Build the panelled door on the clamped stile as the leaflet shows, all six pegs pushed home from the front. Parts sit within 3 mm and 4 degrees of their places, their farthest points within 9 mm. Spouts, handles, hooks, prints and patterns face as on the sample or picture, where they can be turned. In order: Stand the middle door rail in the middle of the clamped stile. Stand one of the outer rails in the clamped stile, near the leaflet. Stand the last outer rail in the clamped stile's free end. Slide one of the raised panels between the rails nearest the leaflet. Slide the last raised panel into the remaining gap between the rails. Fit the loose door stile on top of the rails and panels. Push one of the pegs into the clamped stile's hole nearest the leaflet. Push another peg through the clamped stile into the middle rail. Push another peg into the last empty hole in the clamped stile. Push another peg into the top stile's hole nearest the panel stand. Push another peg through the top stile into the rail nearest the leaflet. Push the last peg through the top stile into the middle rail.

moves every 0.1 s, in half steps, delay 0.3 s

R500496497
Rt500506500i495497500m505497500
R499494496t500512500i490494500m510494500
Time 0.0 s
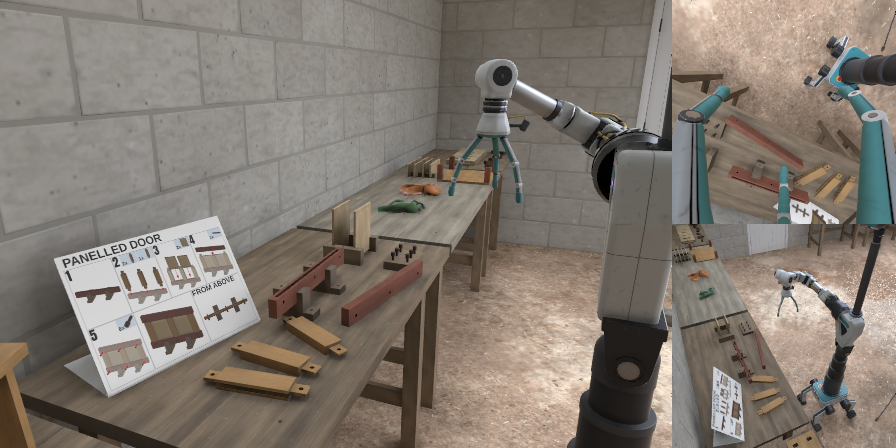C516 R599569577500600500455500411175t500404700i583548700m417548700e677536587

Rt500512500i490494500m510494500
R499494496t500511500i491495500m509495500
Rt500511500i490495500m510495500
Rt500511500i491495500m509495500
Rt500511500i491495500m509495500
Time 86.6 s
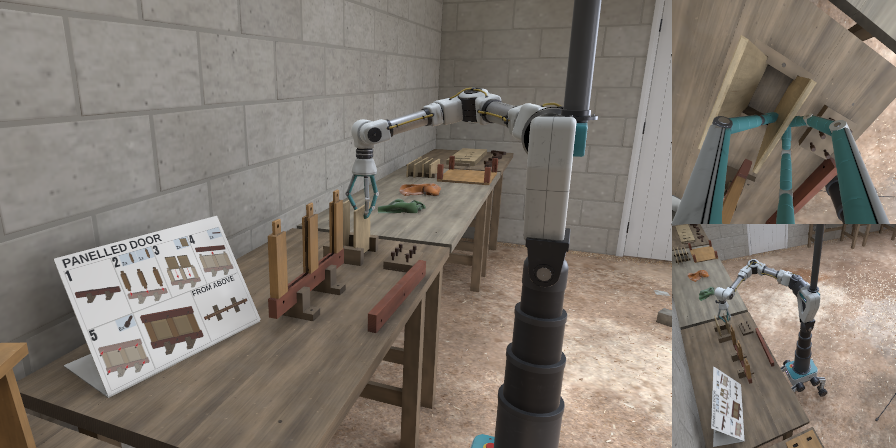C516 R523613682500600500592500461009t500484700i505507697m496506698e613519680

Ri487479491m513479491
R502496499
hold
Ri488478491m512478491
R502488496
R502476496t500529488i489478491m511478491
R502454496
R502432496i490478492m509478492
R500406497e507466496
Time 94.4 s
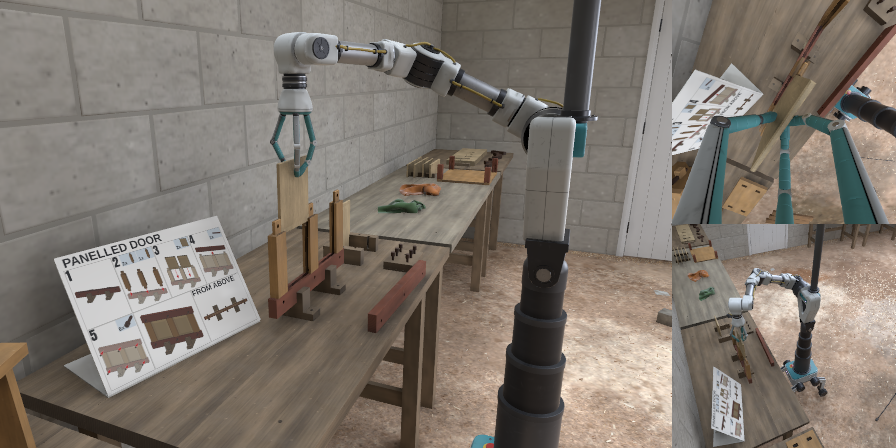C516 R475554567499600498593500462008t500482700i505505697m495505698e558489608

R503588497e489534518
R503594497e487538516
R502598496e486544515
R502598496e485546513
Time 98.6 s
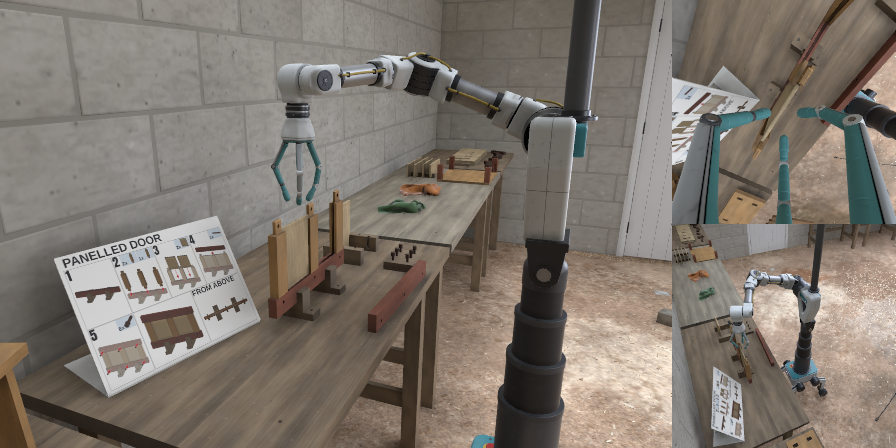C516 R476569572499600498593501463047t500470700i526515699m474515699e558494617

R540502635e554504593
R541502634e556506586
R540502635e556510581
R540502635e558512577
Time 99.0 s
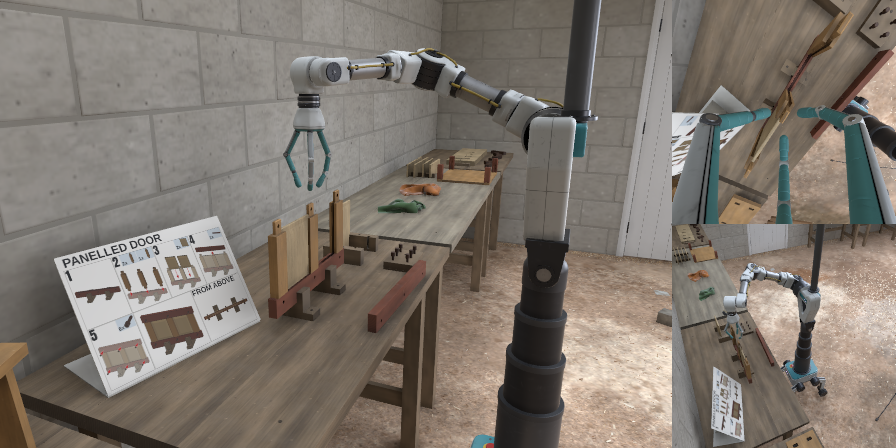C516 R483566596499600498593501462047t500470700i526515699m474515699e569491637

R540502635e557516572
R540502635e556518568
R541502634e556518562
R541502634e555520558
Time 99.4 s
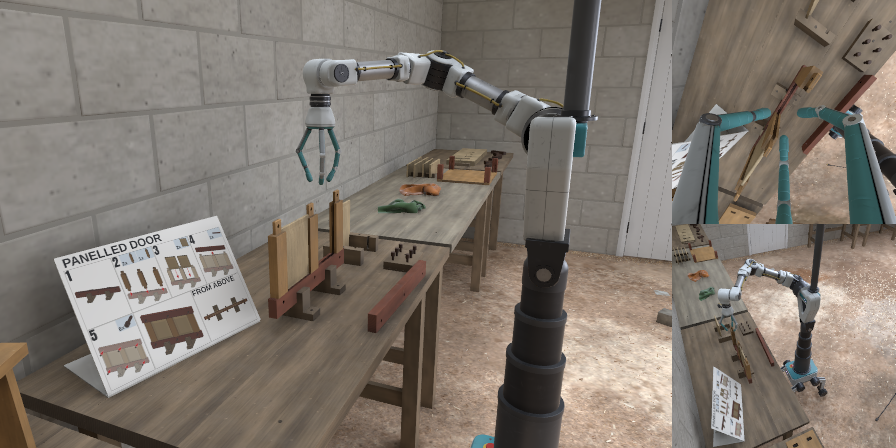C516 R489567615499600498593500463047t500470700i526515699m474515699e577492647

R540506635e551522553
R537514635e547528549
R534528632503500500500e539530543
R529542628e533536538
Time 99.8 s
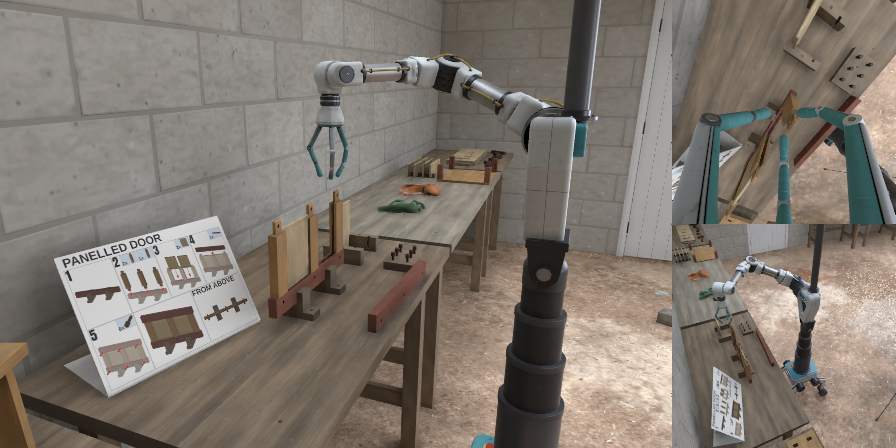C516 R495568638499600498593500463047t500470700i526515699m474515699e587494658

R525558621503502500500e523542533
R521572614e514546528
R516586605502504499500
R511588596
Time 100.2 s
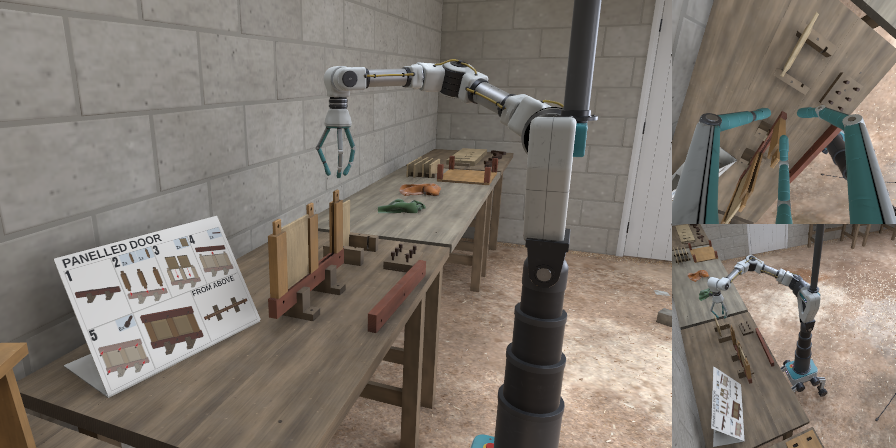C516 R501573662499600498593501463047t500470700i526515699m474515699e595500667

R508584580504502499500
R508572567
R506554550503502500500
R504536536
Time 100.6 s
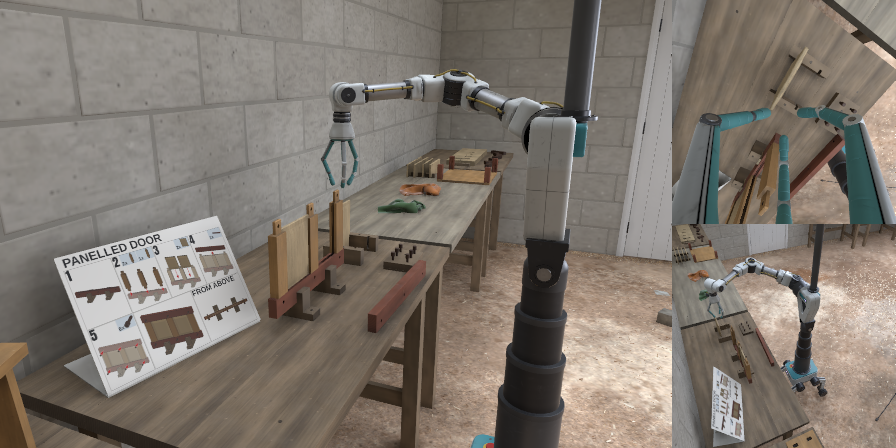C516 R504585678499600498592500461047t500470700i526515699m474515699e596506669

R503520519
hold
hold
hold
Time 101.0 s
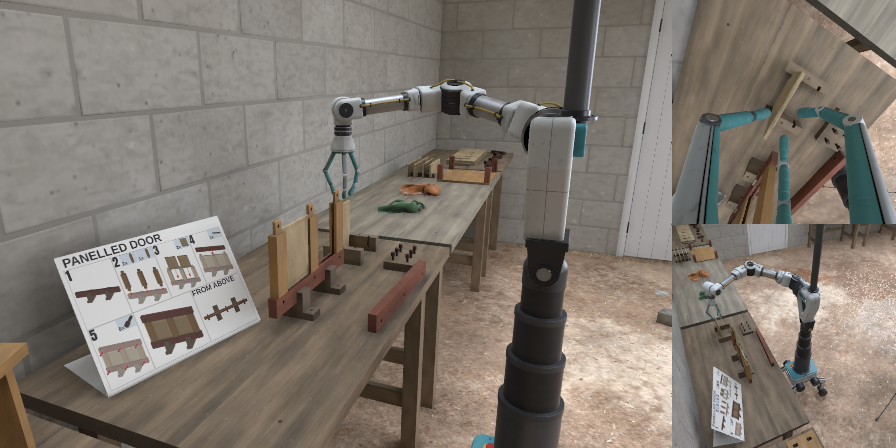C516 R505596689500600499592500460047t500470700i526515699m474515699e595513671

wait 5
R500496494
hold
hold
R502508496
R502522496502500499500e492510497
